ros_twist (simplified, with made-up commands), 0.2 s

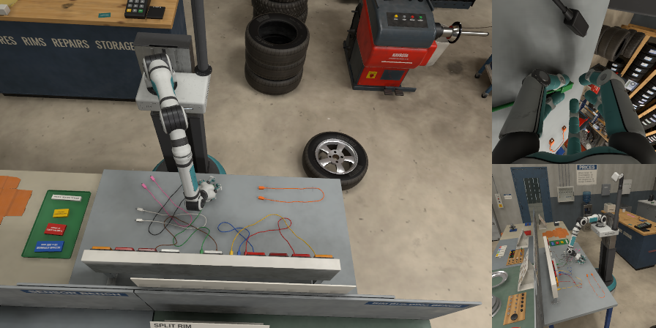R 390 256 879, -74 21 -64, -33 71 62, 37, tips 0 -26 146, 26 -8 146, 16 22 146, -15 22 146, -25 -7 146. Base. Camera 1230 409 2393, -55 1 -84, -4 100 4

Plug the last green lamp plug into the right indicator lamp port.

twist: {linear: {x: 0.002, y: 0.002, z: -0.005}, angular: {x: 0.00, y: 0.00, z: 0.00}}
gripper: {position: 0.019}
thumb: {thumb_x: 0.000, thumb_y: 0.032, thumb_z: 0.002}
index: {index_x: -0.034, index_y: 0.009, index_z: -0.001}
middle: {middle_x: -0.021, middle_y: -0.030, middle_z: -0.001}
ring: {ring_x: 0.018, ring_y: -0.031, ring_z: -0.001}
little: {little_x: 0.033, little_y: 0.012, little_z: 0.002}
cmd_vel: {linear: {x: 0.000, y: 0.000}, angular: {z: 0.00}}
